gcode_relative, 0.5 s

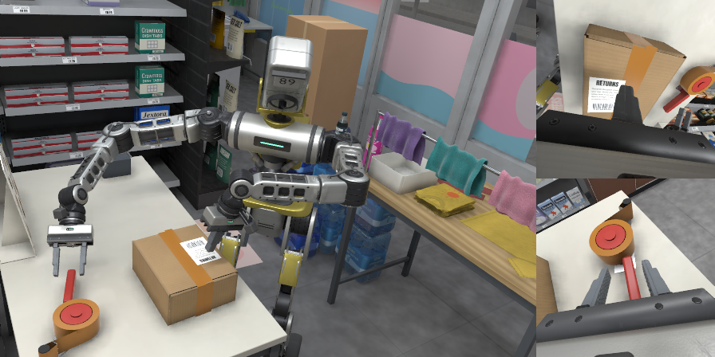R 596 -408 95, 71 34 -62, 43 -90 0, 52. L 463 -70 177, 7 -30 -95, 74 -62 25, 0. Base. Camera 1497 228 956, -88 -14 -46, -22 97 12

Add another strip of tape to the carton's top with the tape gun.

T1 G91 G1 X9.0 Y2.5 Z-34.6 A0.0 B-0.1 C0.8 S48.6
